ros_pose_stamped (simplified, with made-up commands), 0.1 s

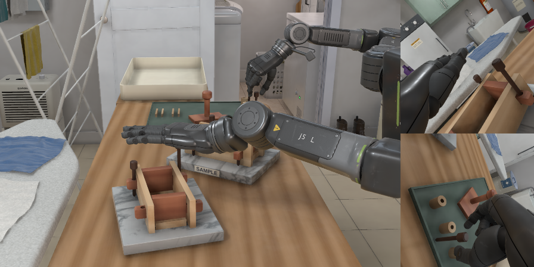R 255 -569 87, 14 -28 -95, 95 31 5, 18, tips 15 24 124, 15 71 126, 6 43 74, -10 40 66, -21 39 59. L 652 -15 112, 38 -31 -87, -67 56 -49, 29, tips 55 -104 74, 26 -141 101, 4 -155 100, -17 -145 97, -40 -123 85. Base. Camera 806 837 506, -23 -91 -35, -97 25 0
right_pose: {position: {x: 0.2552, y: -0.5685, z: 0.0873}, orientation: {x: 0.582, y: 0.797, z: -0.072, w: 0.142}}
right_gripper: {position: 0.0185}
right_thumb: {thumb_x: 0.0150, thumb_y: 0.0236, thumb_z: 0.1243}
right_index: {index_x: 0.0150, index_y: 0.0707, index_z: 0.1255}
right_middle: {middle_x: 0.0065, middle_y: 0.0434, middle_z: 0.0739}
right_ring: {ring_x: -0.0098, ring_y: 0.0402, ring_z: 0.0659}
right_little: {little_x: -0.0212, little_y: 0.0394, little_z: 0.0592}
left_pose: {position: {x: 0.6524, y: -0.0150, z: 0.1118}, orientation: {x: -0.411, y: 0.876, z: -0.226, w: 0.109}}
left_gripper: {position: 0.0292}
left_thumb: {thumb_x: 0.0553, thumb_y: -0.1039, thumb_z: 0.0744}
left_index: {index_x: 0.0261, index_y: -0.1407, index_z: 0.1005}
left_middle: {middle_x: 0.0041, middle_y: -0.1555, middle_z: 0.0999}
left_ring: {ring_x: -0.0174, ring_y: -0.1451, ring_z: 0.0970}
left_little: {little_x: -0.0402, little_y: -0.1227, little_z: 0.0852}
base: {forward: 0.0000, left: 0.0000, turn_left: 0.000}

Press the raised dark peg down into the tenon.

right_pose: {position: {x: 0.2550, y: -0.5686, z: 0.0873}, orientation: {x: 0.582, y: 0.797, z: -0.072, w: 0.142}}
right_gripper: {position: 0.0188}
right_thumb: {thumb_x: 0.0152, thumb_y: 0.0237, thumb_z: 0.1243}
right_index: {index_x: 0.0149, index_y: 0.0704, index_z: 0.1255}
right_middle: {middle_x: 0.0064, middle_y: 0.0435, middle_z: 0.0732}
right_ring: {ring_x: -0.0099, ring_y: 0.0402, ring_z: 0.0657}
right_little: {little_x: -0.0217, little_y: 0.0395, little_z: 0.0591}
left_pose: {position: {x: 0.6451, y: -0.0726, z: 0.1060}, orientation: {x: -0.407, y: 0.879, z: -0.227, w: 0.104}}
left_gripper: {position: 0.0295}
left_index: {index_x: 0.0264, index_y: -0.1435, index_z: 0.0969}
left_ring: {ring_x: -0.0173, ring_y: -0.1451, ring_z: 0.0971}
left_little: {little_x: -0.0399, little_y: -0.1223, little_z: 0.0858}
